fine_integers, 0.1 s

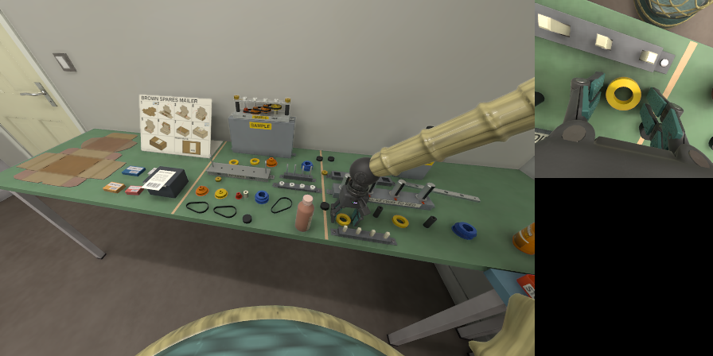R 551 -326 885, 0 0 -100, 24 97 0, 70. Base. Camera 135 -5 1455, 76 -4 -65, -5 -100 0
55148,-32619,88451,3734,31151,37,7005,0,0,0

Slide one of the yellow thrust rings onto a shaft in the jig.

55165,-32654,88514,3735,31148,35,4601,8,0,1
